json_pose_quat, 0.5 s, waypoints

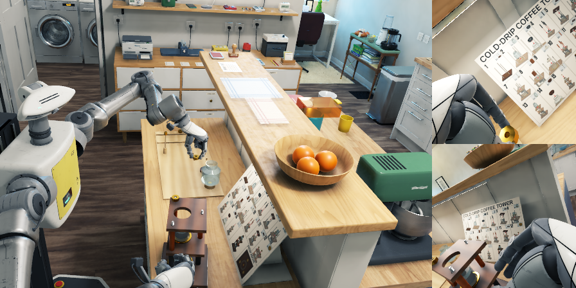R 524 -360 1090, -29 82 -50, 94 33 0, 19, tips 16 33 134, 25 69 135, 6 68 135, -11 69 131. L 561 236 1056, 0 0 -100, -100 0 0, 9, tips 16 -32 135, 17 -68 136, 7 -48 68, -11 -47 60. Base. Camera 591 -1080 1888, 3 86 -50, 100 1 8
{"right": {"position": [0.524, -0.360, 1.090], "rotation": [0.410, -0.502, -0.704, -0.290], "gripper": 0.019, "thumb": [0.016, 0.033, 0.134], "index": [0.025, 0.069, 0.135], "middle": [0.006, 0.068, 0.135], "ring": [-0.011, 0.069, 0.131]}, "left": {"position": [0.561, 0.236, 1.056], "rotation": [0.000, 0.707, -0.708, -0.003], "gripper": 0.009, "thumb": [0.016, -0.032, 0.135], "index": [0.017, -0.068, 0.136], "middle": [0.007, -0.048, 0.068], "ring": [-0.011, -0.047, 0.060]}, "base": [0.000, 0.000, 0.000]}

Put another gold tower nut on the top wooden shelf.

{"right": {"position": [0.524, -0.361, 1.090], "index": [0.025, 0.068, 0.136]}, "left": {"position": [0.550, 0.040, 1.096], "rotation": [0.002, 0.635, -0.773, -0.003], "gripper": 0.000, "thumb": [0.017, -0.048, 0.130], "index": [0.019, -0.052, 0.131]}}
